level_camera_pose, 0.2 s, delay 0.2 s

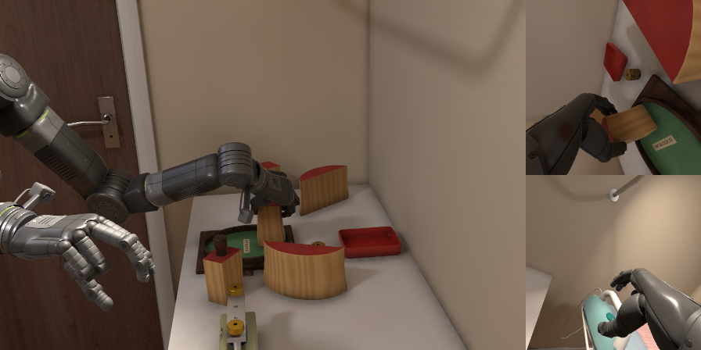R -196 373 639, 61 77 -21, 72 -64 -25, 70, tips 15 4 125, 23 89 126, 6 89 125, -10 40 66, -22 39 59. L -14 548 1239, -20 72 67, -98 -13 -16, 51, tips 16 -14 124, 24 -79 125, 6 -80 125, -10 -43 55, -22 -42 51. Base. Camera 653, -2 35 94, 100 6 0
R451593410561577479572436475070t500500500i500500500m500500500r500500500l500500500 L497637560480572567402487484051t500500500i500500500m500500500r500500500l500500500 B500500500

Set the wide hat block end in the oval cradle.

L497640560480572567402488484036t503458486i498524494m500523493r500501500l501501501
